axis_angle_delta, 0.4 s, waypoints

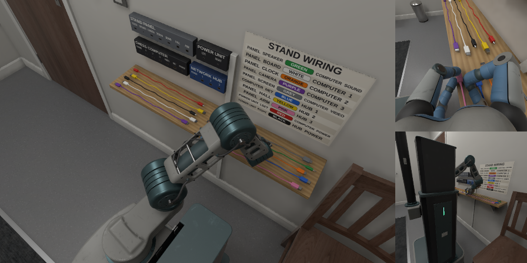R 135 -514 796, 80 -15 -58, -54 -61 -59, 13, tips 0 -13 157, 21 0 125, 0 19 159, -25 0 159. Base. Camera -240 56 1693, 36 -49 -80, -81 -59 0

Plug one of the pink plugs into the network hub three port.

position: 0.3 -0.4 0.0; rotation: -0.93 -0.19 -0.31 0.7; gripper: 1.7; thumb: 0.0 0.0 0.0; index: 0.0 0.0 0.0; middle: 0.0 0.4 0.2; ring: 0.1 -0.1 0.0
base: 0.0 0.0 0.0
